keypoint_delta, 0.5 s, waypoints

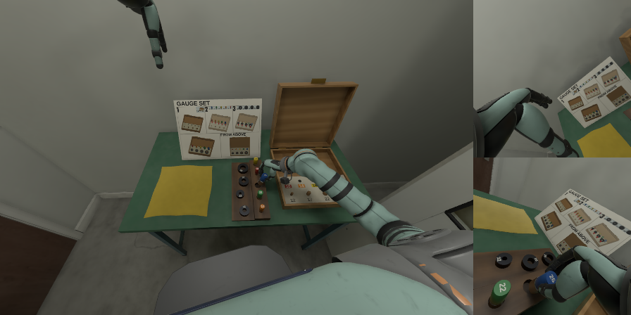R 117 561 373, -24 97 -10, -59 -7 80, 18, tips 13 22 104, 17 52 105, 3 53 105. L -161 114 383, 0 100 0, 24 0 -97, 81, tips 13 10 103, 18 -89 104, 3 -90 105. Base. Head -14 49. Camera 658, 0 76 65, 100 0 0

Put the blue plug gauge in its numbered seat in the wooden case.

R470471488547505533563509511t502522492i499484494m501493497 L499500500502500500501500500 B499500500
